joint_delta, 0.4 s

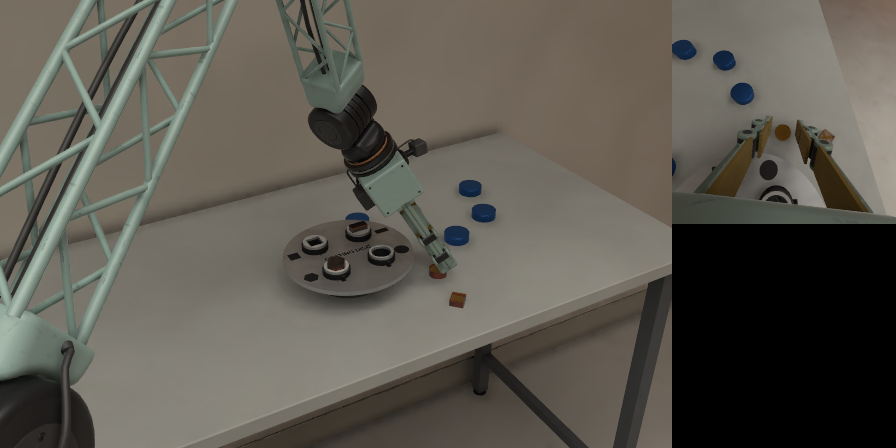R joints 12 52 103 -76 25 -54, 856 -319 52, 19 -46 -87, -93 -38 0, 47. Torso joints 221. Base. Camera -280 -337 787, 85 15 -51, 15 -99 -4

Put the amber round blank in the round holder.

R500508499483498518500
